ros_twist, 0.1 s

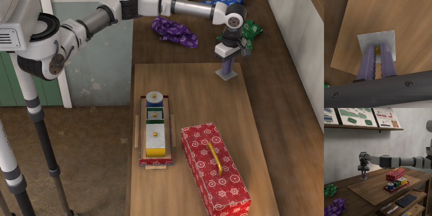R 816 225 99, -1 2 -100, -77 -64 -1, 10. Base. Camera 553 -949 1037, 2 72 -69, 100 -2 0

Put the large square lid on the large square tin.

twist: {linear: {x: -0.208, y: -0.154, z: 0.056}, angular: {x: 0.03, y: 0.08, z: -0.50}}
gripper: {position: 0.000}
cmd_vel: {linear: {x: 0.000, y: 0.000}, angular: {z: 0.00}}
